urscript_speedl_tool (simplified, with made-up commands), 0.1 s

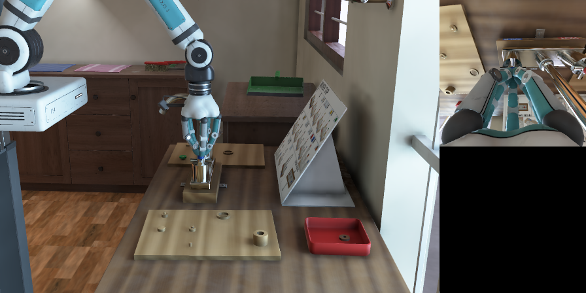R -49 414 1303, 1 100 0, 85 0 52, 5, tips 0 -10 148, 10 -4 150, 6 8 150, -6 9 150, -9 -3 151. Base. Camera 1352, 0 30 95, 100 0 0

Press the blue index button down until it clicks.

speedl(in_tool([0.000, -0.006, 0.041, 0.00, 0.00, 0.00]), a=5)
rq_move(255)
set_thumb([0.000, 0.033, -0.027])
set_index([-0.038, 0.020, -0.043])
set_middle([-0.030, -0.040, -0.041])
set_ring([0.029, -0.040, -0.043])
set_little([0.049, 0.010, -0.036])
set_base([0.000, 0.000, 0.00])
